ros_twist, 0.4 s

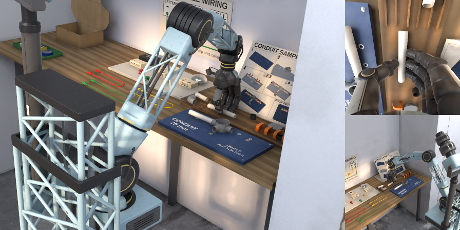R 767 134 36, 1 0 -100, 100 3 1, 14, tips 0 -20 176, 30 17 178, 0 17 178, -30 17 178. Base. Camera -760 -1022 896, 66 62 -43, 71 -71 5

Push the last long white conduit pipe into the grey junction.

twist: {linear: {x: -0.011, y: -0.021, z: 0.091}, angular: {x: 0.01, y: -0.08, z: 0.00}}
gripper: {position: 0.000}
thumb: {thumb_x: 0.000, thumb_y: 0.000, thumb_z: 0.000}
index: {index_x: 0.000, index_y: 0.000, index_z: 0.000}
middle: {middle_x: 0.000, middle_y: 0.000, middle_z: 0.000}
ring: {ring_x: 0.000, ring_y: 0.000, ring_z: 0.000}
cmd_vel: {linear: {x: 0.000, y: 0.000}, angular: {z: 0.000}}
